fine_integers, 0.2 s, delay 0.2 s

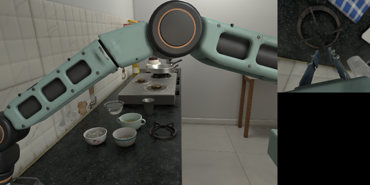R 737 266 92, 28 28 -92, -70 72 1, 35. Base. Camera 339 444 501, 22 -93 -29, -98 -21 -6
73732,26623,9180,-10369,25497,2261,3523,0,0,0

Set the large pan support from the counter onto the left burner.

73394,26691,5210,-10609,25429,2309,3523,-1,-5,-5
